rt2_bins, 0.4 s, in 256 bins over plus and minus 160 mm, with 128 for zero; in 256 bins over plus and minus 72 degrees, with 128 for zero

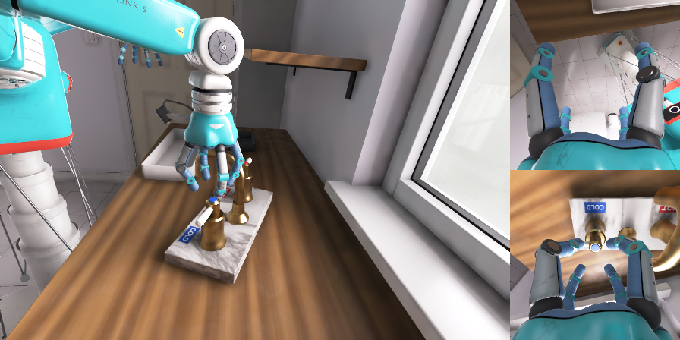R 258 -645 164, 0 -1 -100, 97 -24 1, 47, tips 0 -30 123, 30 0 124, 0 30 124, -31 0 123. L 412 74 299, 0 0 -100, 0 -100 0, 126, tips 0 73 123, 73 0 123, 0 -73 123, -73 0 123. Base. Camera 46 -966 379, 63 64 -44, 74 -67 9

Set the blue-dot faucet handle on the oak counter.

0 129 127 102 128 128 128 159 128 128 128 128 128 128 128 128 128 128 128 128 128 128 128 128 128 128 0 128 128 128 128 128 128 128 128 128 128 128 128 128 128 128
